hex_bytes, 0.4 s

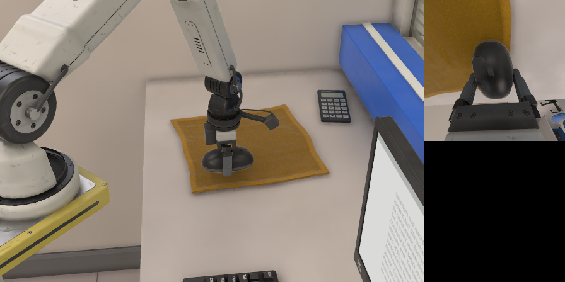R 7 705 970, 0 100 1, 11 1 -99, 62. Camera 758, -2 56 83, 100 3 0

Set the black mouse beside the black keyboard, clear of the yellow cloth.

6F6C2882580080080024A
